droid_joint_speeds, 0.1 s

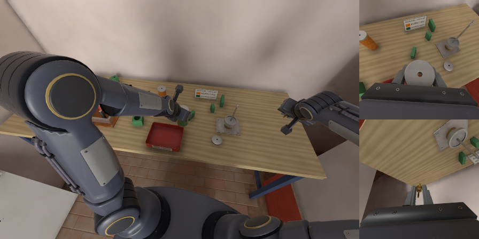R joints 54 19 59 106 -71 42 65, 535 -338 254, 59 -17 -79, 42 90 12, 16. L joints -45 22 -36 122 19 5 149, 489 102 193, 59 -24 -77, -37 -93 1, 57. Torso joints 536. Base. Camera 46 17 723, 60 14 -79, 23 -97 0

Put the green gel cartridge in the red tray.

[0.00, 0.00, 0.00, 0.00, 0.00, 0.00, 0.00, 1.00, 0.74, -0.14, 0.48, 0.37, 0.01, -0.47, -0.17, 0.53, 0.001, 0.000, 0.000, 0.00]
